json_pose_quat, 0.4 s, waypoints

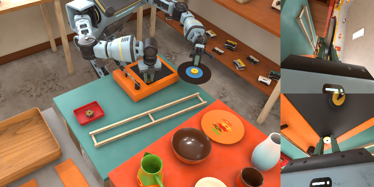R 612 -281 78, 0 0 -100, 58 82 0, 22. L 764 -73 133, 43 -90 -1, 1 0 100, 13. Camera 1231 -1097 1030, -44 54 -72, 75 66 3
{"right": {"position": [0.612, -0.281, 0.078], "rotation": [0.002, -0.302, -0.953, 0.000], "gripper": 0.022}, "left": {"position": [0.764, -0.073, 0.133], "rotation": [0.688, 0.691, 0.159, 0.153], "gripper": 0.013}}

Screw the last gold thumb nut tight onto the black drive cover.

{"right": {"position": [0.612, -0.280, 0.076], "rotation": [0.001, -0.690, -0.723, 0.000], "gripper": 0.000}, "left": {"position": [0.764, -0.073, 0.134], "rotation": [0.692, 0.687, 0.159, 0.154], "gripper": 0.000}}
